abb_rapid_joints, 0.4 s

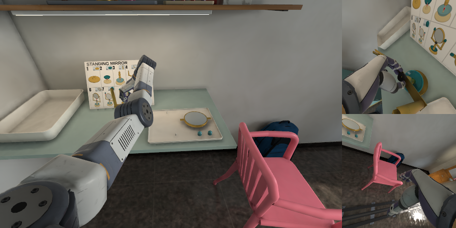R joints 80 72 -43 132 85 -95 46, 419 -269 304, 0 0 -100, 99 17 0, 96, tips 15 -12 123, 21 106 124, 4 106 125, -13 107 122, -28 104 102. L joints 75 25 30 30 -61 -102 84, 571 648 138, 0 0 -100, 64 -77 0, 27, tips 15 -26 125, 24 -69 126, 6 -68 125, -10 -40 66, -21 -40 59. Torso joints 641. Base. Head 36 36. Camera 121 51 568, 65 47 -59, 59 -81 0
T_ROB_R: MoveAbsJ [80.5,72.5,-43.4,132.4,85.3,-94.9,46.5], vmax, fine, tool0;
T_ROB_R: g_MoveTo 96.0;
T_ROB_R: Set_thumb [14.9,-12.1,123.1];
T_ROB_R: Set_index [21.1,105.7,124.2];
T_ROB_R: Set_middle [4.0,106.3,125.3];
T_ROB_R: Set_ring [-12.5,106.7,121.6];
T_ROB_R: Set_little [-28.1,104.4,102.2];
T_ROB_L: MoveAbsJ [74.6,24.6,29.8,29.7,-61.0,-102.3,84.4], vmax, fine, tool0;
T_ROB_L: g_MoveTo 27.4;
T_ROB_L: Set_thumb [15.0,-25.7,124.5];
T_ROB_L: Set_index [24.3,-68.5,125.9];
T_ROB_L: Set_middle [6.4,-67.9,125.3];
T_ROB_L: Set_ring [-10.0,-40.3,65.9];
T_ROB_L: Set_little [-21.0,-39.6,59.2];
Set_torso [641.2];
Set_base [0.0,0.0,0.0];
Set_head [36.0,36.2];

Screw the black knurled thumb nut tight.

T_ROB_R: MoveAbsJ [80.5,72.4,-43.4,132.3,85.2,-94.9,46.4], vmax, fine, tool0;
T_ROB_R: Set_thumb [14.9,-12.0,123.1];
T_ROB_R: Set_index [21.1,105.6,124.3];
T_ROB_R: Set_ring [-12.6,106.7,121.6];
T_ROB_L: MoveAbsJ [74.2,24.5,29.8,30.2,-60.7,-101.8,83.4], vmax, fine, tool0;
T_ROB_L: g_MoveTo 7.9;
T_ROB_L: Set_thumb [15.5,-33.4,122.9];
T_ROB_L: Set_index [23.5,-60.7,124.8];
T_ROB_L: Set_middle [6.4,-63.4,124.2];
T_ROB_L: Set_ring [-10.0,-40.2,65.0];
T_ROB_L: Set_little [-21.5,-39.6,58.6];
Set_base [0.1,-0.1,0.0];
Set_head [35.9,36.2];
